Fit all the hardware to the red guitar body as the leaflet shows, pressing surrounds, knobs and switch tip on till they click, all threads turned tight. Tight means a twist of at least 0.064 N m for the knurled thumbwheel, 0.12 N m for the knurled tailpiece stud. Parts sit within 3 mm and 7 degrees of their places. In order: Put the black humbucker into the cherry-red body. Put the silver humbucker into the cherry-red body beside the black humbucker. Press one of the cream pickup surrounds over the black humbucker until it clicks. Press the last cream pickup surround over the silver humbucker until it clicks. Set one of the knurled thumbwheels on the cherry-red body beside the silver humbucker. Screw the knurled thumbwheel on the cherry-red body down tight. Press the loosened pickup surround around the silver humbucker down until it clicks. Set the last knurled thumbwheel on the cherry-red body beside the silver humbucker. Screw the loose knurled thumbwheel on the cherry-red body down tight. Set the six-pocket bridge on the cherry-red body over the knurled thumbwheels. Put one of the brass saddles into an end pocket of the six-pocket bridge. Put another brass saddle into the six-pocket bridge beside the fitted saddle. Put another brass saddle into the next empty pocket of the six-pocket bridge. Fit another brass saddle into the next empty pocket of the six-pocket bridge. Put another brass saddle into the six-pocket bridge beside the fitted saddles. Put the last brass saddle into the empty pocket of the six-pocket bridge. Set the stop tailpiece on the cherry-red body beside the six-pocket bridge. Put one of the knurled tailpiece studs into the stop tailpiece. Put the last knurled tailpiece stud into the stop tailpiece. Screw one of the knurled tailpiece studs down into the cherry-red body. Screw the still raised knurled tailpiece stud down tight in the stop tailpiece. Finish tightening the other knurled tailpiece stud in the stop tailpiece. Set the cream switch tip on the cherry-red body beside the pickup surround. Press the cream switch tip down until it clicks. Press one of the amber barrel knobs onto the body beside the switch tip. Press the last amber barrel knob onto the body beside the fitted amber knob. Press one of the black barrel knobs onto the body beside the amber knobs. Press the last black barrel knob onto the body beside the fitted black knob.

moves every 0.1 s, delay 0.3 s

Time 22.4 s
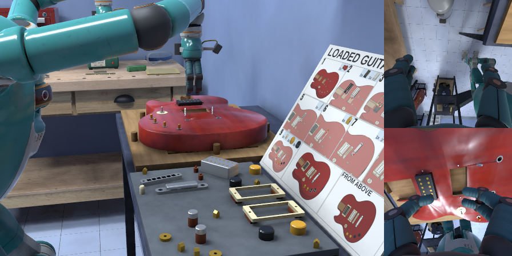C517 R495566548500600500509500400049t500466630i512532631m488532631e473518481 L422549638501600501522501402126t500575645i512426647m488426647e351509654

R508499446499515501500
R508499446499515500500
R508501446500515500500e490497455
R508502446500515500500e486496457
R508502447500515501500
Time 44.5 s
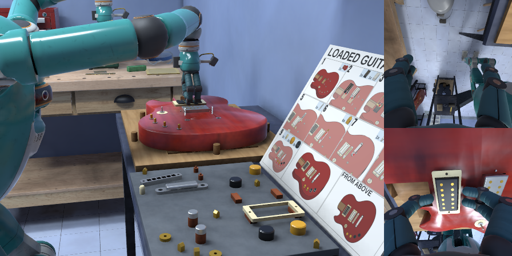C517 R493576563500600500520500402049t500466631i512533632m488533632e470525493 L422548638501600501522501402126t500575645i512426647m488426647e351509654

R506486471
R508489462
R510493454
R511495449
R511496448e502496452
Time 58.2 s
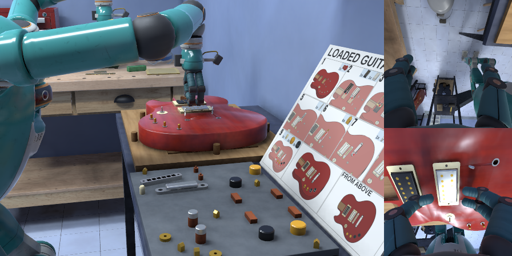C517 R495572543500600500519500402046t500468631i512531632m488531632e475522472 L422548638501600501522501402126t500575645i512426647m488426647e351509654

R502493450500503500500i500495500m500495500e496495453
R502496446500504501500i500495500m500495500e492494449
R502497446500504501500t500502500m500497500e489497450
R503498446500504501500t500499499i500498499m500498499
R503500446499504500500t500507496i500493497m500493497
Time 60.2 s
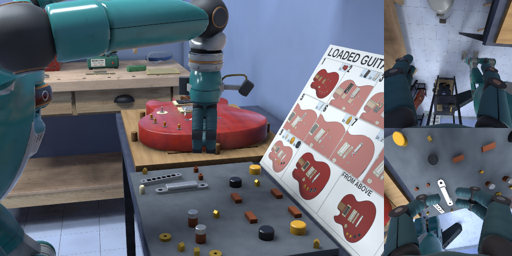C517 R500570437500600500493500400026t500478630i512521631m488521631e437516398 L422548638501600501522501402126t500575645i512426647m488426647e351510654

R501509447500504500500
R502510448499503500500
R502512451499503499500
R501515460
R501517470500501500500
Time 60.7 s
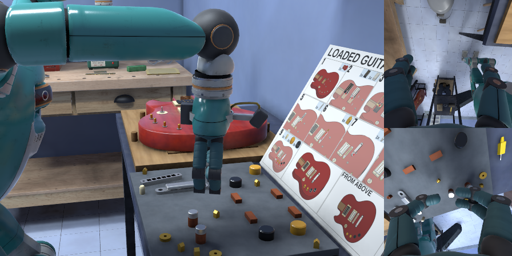C517 R501574407500600501485501401026t500478630i512521631m488521631e429516394 L422548638501600501522501402126t500575645i512426647m488426647e351510654

R501517483
R500516493499501500500
R500512498
R500507499
R500503500
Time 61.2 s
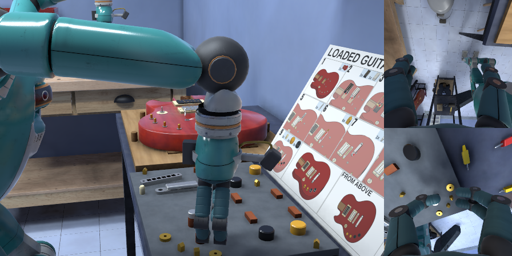C517 R503582388500600501482501402026t500478630i512521631m488521631e429517393 L422548638501600501522501402126t500575645i512426647m488426647e351510654

hold
hold
hold
R501504500
R501509501
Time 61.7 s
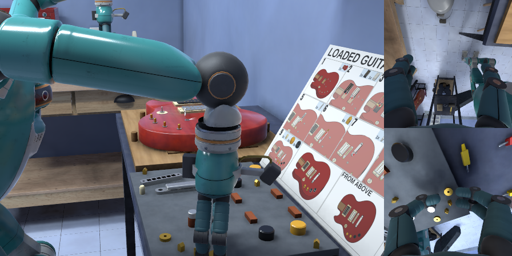C517 R503586387500600500481500402026t500478630i512521631m488521631e429518393 L422548638501600501522501402126t500575645i512426647m488426647e351510654

R501509501
R501507500
R500505500
R500504500
R500502500
R500501500
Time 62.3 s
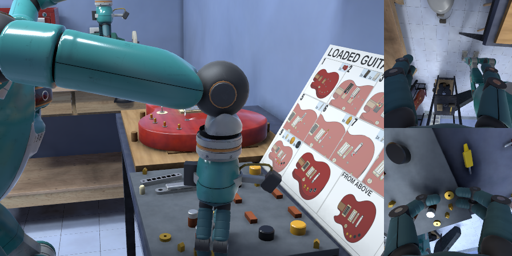C517 R503589388500600500481500402026t500478630i512521631m488521631e430519393 L422548638501600501522501402126t500575645i512426647m488426647e351510654

R500501500
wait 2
Rt500505500i500495500m500495500
hold
Rt500505500i500495500m500495500
Rt500503500i500495500m500495500
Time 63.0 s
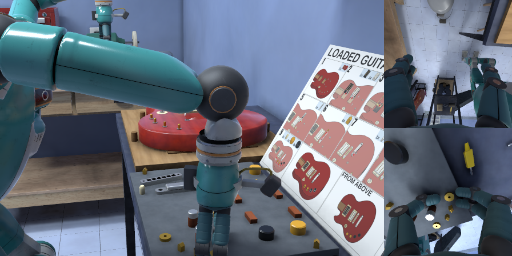C517 R503590388500600500481500402025t500478629i512521630m488521630e430519393 L422548638501600501522501402126t500575645i512426647m488426647e351510654

Rt500502500i500495500m500495500
Rt500503500i500495500m500495500
Rt500503500i500495500m500495500
Rt500504500i500495500m500495500
Rt500500499i500500499m500499499
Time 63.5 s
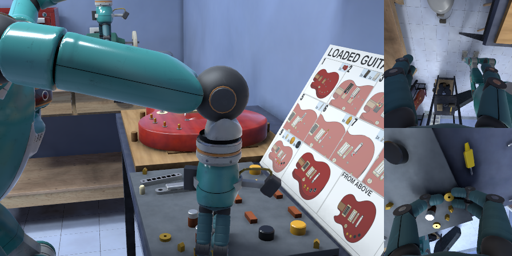C517 R503591388500600500481500402011t500484629i512513631m488513631e430519393 L422548638501600501522501402126t500575645i512426647m488426647e351510654

Rt500501499i500499499
Rm500499498
Rm500499499
hold
hold
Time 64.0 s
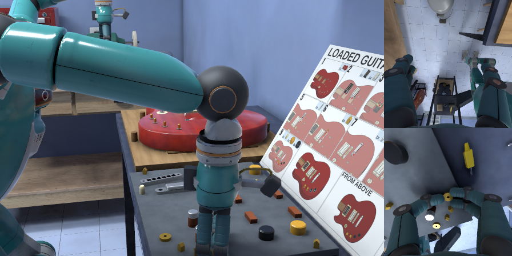C517 R503591388500600500481500402009t500485629i512511631m488511631e430519393 L422548638501600501522501402126t500575645i512426647m488426647e351510654

hold
R500494500
R500487500
R500480501
R500475504500499500500
R499475512500497500500
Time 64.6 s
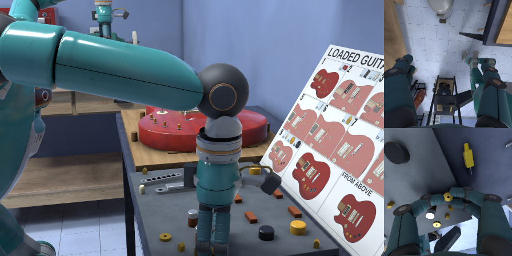C517 R503589388500600500481500402009t500485629i512511631m488511631e430519393 L422548638501600501522501402126t500575645i512426647m488426647e351510654

R499479522500495500500
R498484533500492500500
R497487542501489500500
R496490549501487501500
R496490553500485501500
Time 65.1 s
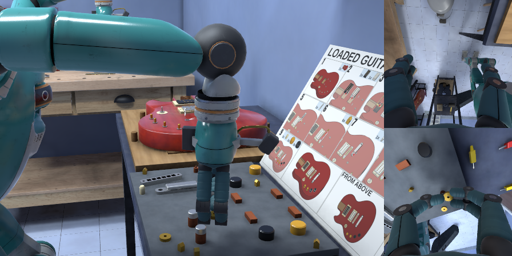C517 R502577395501600499487499401009t500485629i512511631m488511631e428516393 L422548638501600501522501402126t500575645i512426647m488426647e351510654

R496491554500484500500e510497506
R496491554501483500500e512498506
R496490556501482500500
R496493554500482501500
R496492554501481500500
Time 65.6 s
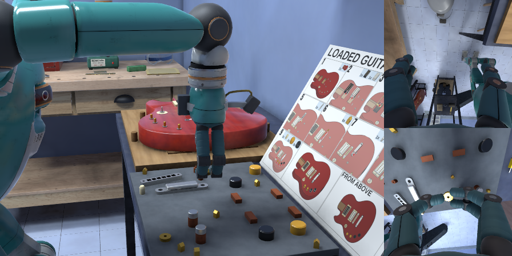C517 R500572422500600499514499401009t500485629i512511631m488511631e430515395 L422548638501600501522501402126t500575645i512426647m488426647e351510654

R496492554501481500500
R496493553500481501500e527502519
R496494553500481501500e528501522
R496495554501481500500e528502524
R496495554501481500500e529502528
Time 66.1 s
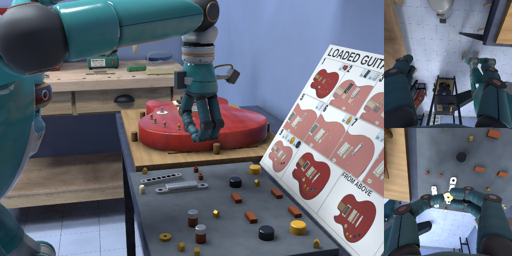C517 R497567452500600500548499412009t500485629i512511631m488511631e441517401 L422548638501600501522501402126t500575645i512426647m488426647e351509654

R496496554500481500500
R496497554500481500500
R496498554501481500500
R495498554501482500500
R495499555500483500500
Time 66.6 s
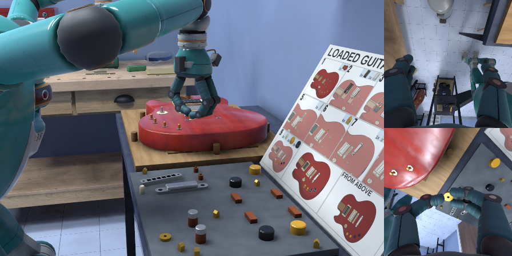C517 R494565481500600499576499435009t500485629i512511631m488511631e457518416 L422548638501600501522501402126t500575645i512426647m488426647e351509654

R495500555500483500500e520499546
R496502554500484500500e516499546
R496505552501486500500e513501546
R496507546501488500500
R496510537500491500500
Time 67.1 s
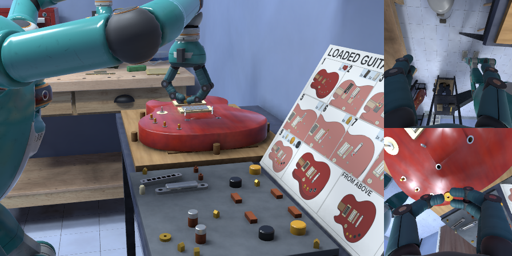C517 R492564511500600499593500464009t500485629i512511631m488511631e470519439 L422549638500600501522501402126t500575645i512426647m488426647e351509654

R498513524500494500500
R499512514
R499510506501499500500
R500506501
R500503499
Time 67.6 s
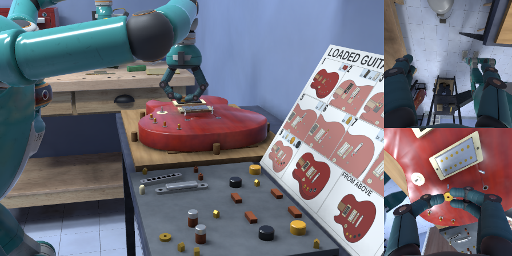C517 R490569531500600500598500481009t500485629i512511631m488511631e475521459 L422549638501600501522501402126t500575645i512426647m488426647e351509654

hold
R500500500
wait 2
R501501500
R502502499
R501503499
R501502500
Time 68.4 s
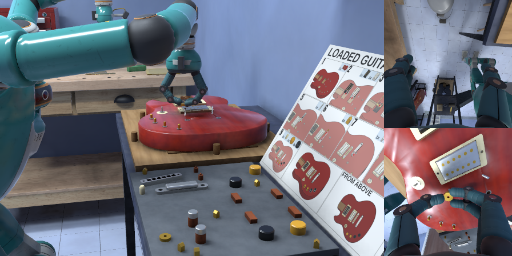C517 R490571532500600500598500481009t500485629i512511631m488511631e475523460 L422548638501600501522501402126t500575645i512426647m488426647e351509654

R500502500
hold
hold
hold
R500502500
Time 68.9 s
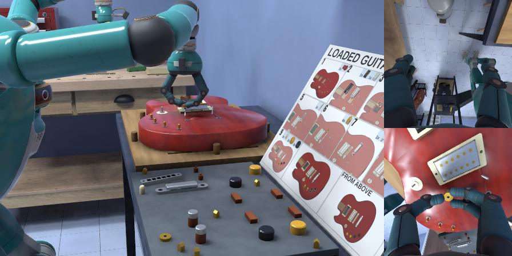C517 R490572531500600500598500481009t500485629i512511631m488511631e475524460 L422548638501600501522501402126t500575645i512426647m488426647e351509654

R500505500i500498498m500499500
R500509500
R500510500
R500509500
R500507501
hold
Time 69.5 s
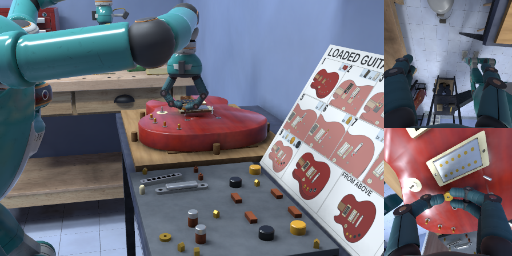C517 R490575531500600500598500481009t500485629i512511630m488511631e475525459 L422548638501600501522501402126t500575645i512426647m488426647e351509654

R500501500
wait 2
Rt500501500i500499500
Rt500499500i500499500m500499500
Rt500498500i500502500m500502500
Rt500497500i500503500m500503500
Rt500496500i500505500m500505500
Ri500505500m500506500
Ri500504500
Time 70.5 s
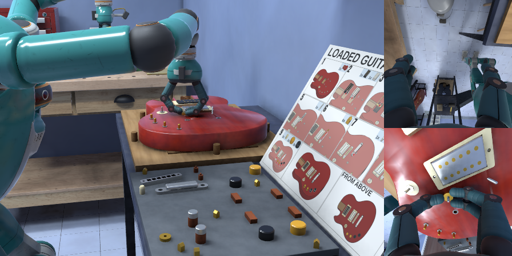C517 R490578531500600500598500481010t500484629i512511630m488511631e476526459 L422548638501600501522501402126t500575645i512426647m488426647e351509654

hold
hold
hold
R500497500
R500492500
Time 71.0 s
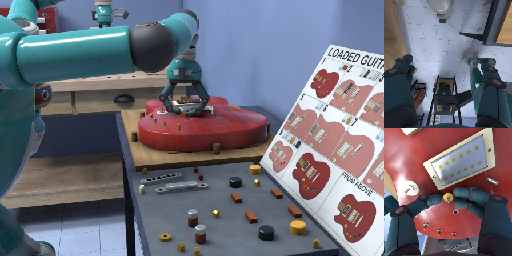C517 R490578531500600500598500481020t500480629i512517630m488518631e476526459 L422548638501600501522501402126t500575645i512426647m488426647e351509654

R500491500
hold
hold
hold
R499500500505500501500t500506500i500496500m500494499
R498500499510497502500
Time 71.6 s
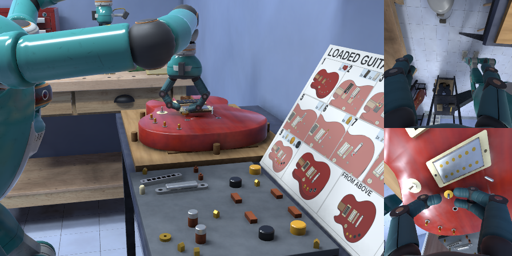C517 R490575531500600500598500481020t500480629i512517630m488518631e475525459 L422548638501600501522501402126t500575645i512426647m488426647e351509654

R499501498508481500500t500505500i500496501m500495500
R500501499504464498500t500503500i500496500m500495500
R500500500501456497500t500503500i500496500
R500500499501454496500t500501500i500499500m500499500
R500500499501454496500t500504497i500496498m500496498
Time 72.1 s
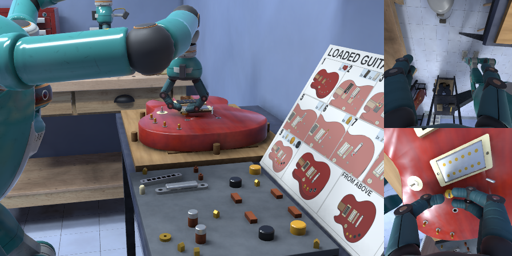C517 R490575531498600510600502493011t500486629i512514630m488513630e475527454 L422548638501600501522501402126t500575645i512426647m488426647e351509654

R501500499501454496500t500502500i500499500m500499500
R501501499501454496500t500503498i500497498m500497498
R501502499501457496500t500498501i500501501m500501501e500500499
R500504500500473497500t500499501i500500501
R500507500500494499500
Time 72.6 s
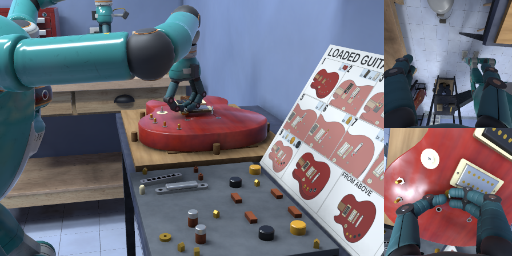C517 R490575531498599510571494570002t500490628i512509629m488509630e475529454 L422548638501600501522501402126t500575645i512426647m488426647e351509654

R499506501500523502500
R499504501499547504500
R499504501499557506500t500500502
R499504501499560506500
R499504501499561506500e500496501
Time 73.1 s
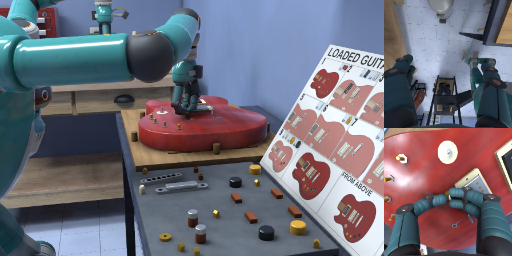C517 R490577531499599511550492586003t500490628i512509630m488509630e475530453 L422548638501600501522501402126t500575645i512426647m488426647e351509654

R499504502499560506500t500499502m500500502
R500504502499560506500
R501504502499560506500t500498502
R501504501499560506500m500501502
R501504501499560506500t500498502
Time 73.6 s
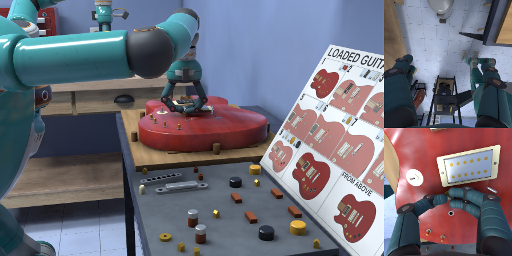C517 R490577531498599510600502496002t500490629i512509630m488509630e475528454 L422549638501600501522501402126t500575645i512426647m488426647e351510654

R501504501499560506500e500496502
R501504501499560505500t500498502i500501501e500495502
R501504501499560505500m500502502e500496502
R502504501499561506500t500498502i500502501m500502502e500497502
R502504500499560506500i500502502m500502503e500498501
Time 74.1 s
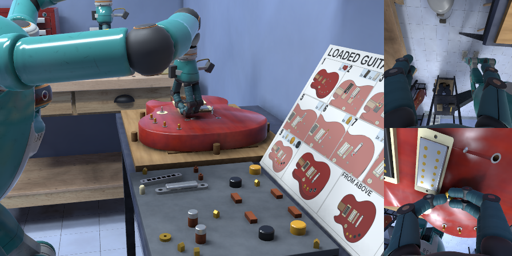C517 R490577532498599510541510410002t500490629i512509630m488509630e475526454 L422548638501600501522501402126t500575645i512426647m488426647e351509654

R501504499499560506500e500497501
R501504499499560506500i500502502m500502502e499496498
R501505499499561506500
R501505499498561505500
R501505498498560505500i500502502
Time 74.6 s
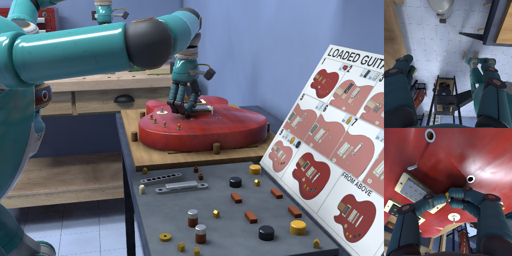C517 R491576532498599510437507423002t500490630i512509630m488509631e475524454 L422549638501600501522501402126t500575645i512426647m488426647e351510654

R500505498499560506500
R500505498499560506500t500497502m500501501
R499505498499560506500e499494499
R499505499499561506500i500503502e499493500
R499505499499560506500t500497503e499494500
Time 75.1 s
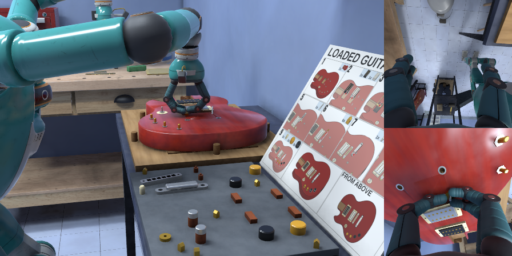C517 R491576531498599510403496522003t500490629i512509630m488510631e474522454 L422548638501600501522501402126t500575645i512426647m488426647e351509654

R499504499499556505500m500501500
R500500499499536503500
R500496499499510501500
R501496500500479499500i500500499m500499500
R501497501501454496500t500501500i500498499
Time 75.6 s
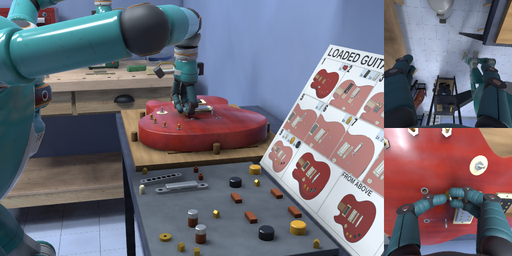C517 R491577531498599511474489596004t500489629i512510631m488510631e474518453 L422548638501600501522501402126t500575645i512426647m488426647e351510654

R501500501501444495500t500502498i500498499m500499499
R501500501501441495500
R501500501501441495500
R501500502501441495500
R500500502501441495500
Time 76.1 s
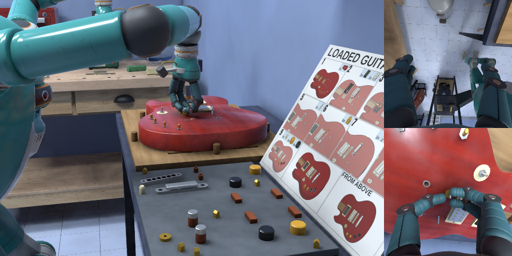C517 R491575531498599510434491575005t500488631i512510631m488510631e474519453 L422548638501600501522501402126t500575645i512426647m488426647e351510654

R500500502501441495500e501504502
R499500501501441495500
R499500501501441495500
R499500501502441495500
R499500501502441495500e500501500
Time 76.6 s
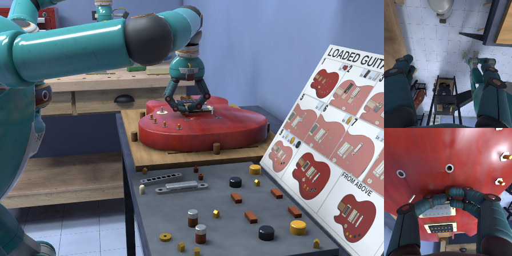C517 R491575532498599510403500475004t500489630i512510631m488510630e475522454 L422549638501600501522501402126t500575645i512426647m488426647e351510654

R498500501501441494500
R498500501501441494500
R498501500501441495500
R499500499501441495500
R499500499501441495500
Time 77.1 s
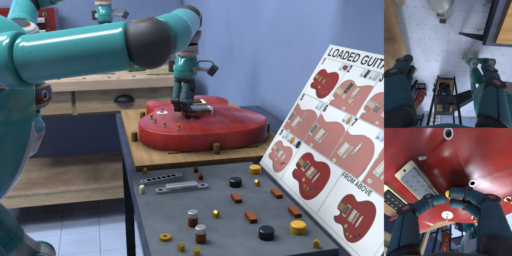C517 R491575532498599510480510403004t500489630i512510631m488510630e475524455 L422548638501600501522501402126t500575645i512426647m488426647e351509654

R499500499501441495500
R499501499501441495500
R499501499501441495500
R499500499501441495500
R500500499502441495500
